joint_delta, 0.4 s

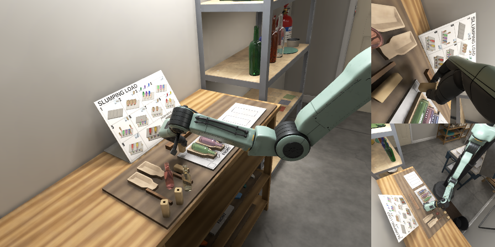R joints -20 32 77 -44 -84 9, 735 52 91, -7 -57 -82, 99 -11 0, 8, tips 20 37 148, 21 74 150, 8 55 75, -14 51 67. Torso joints 672. Base. Camera 219 786 697, 47 -73 -50, -86 -49 -10

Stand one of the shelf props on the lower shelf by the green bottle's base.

R499496501499508502492t501512497i502489497m500500500r500500500 B500500500
